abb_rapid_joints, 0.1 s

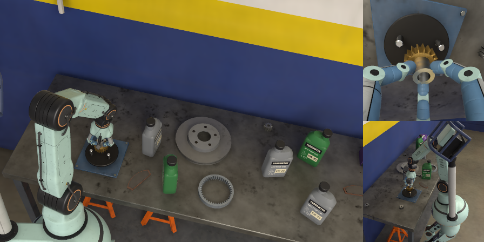R joints 25 -1 135 21 39 -98, 295 -95 992, 10 14 -99, 53 83 17, 24, tips 0 -21 145, 17 10 146, -18 10 146. Torso joints 274. Base. Camera -780 -328 2534, 61 -6 -79, 0 -100 7
MoveAbsJ [24.9,-0.9,135.1,20.8,38.6,-98.1], vmax, fine, tool0;
g_MoveTo 24.3;
Set_thumb [0.0,-20.8,145.4];
Set_index [16.7,9.7,145.6];
Set_middle [-17.9,9.7,146.1];
Set_torso [273.6];
Set_base [0.0,0.0,0.0];

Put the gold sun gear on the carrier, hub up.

MoveAbsJ [24.9,-0.4,135.4,21.2,37.8,-98.6], vmax, fine, tool0;
g_MoveTo 9.5;
Set_thumb [0.0,-2.1,136.2];
Set_index [-8.2,-0.7,130.6];
Set_middle [8.9,-4.5,129.1];
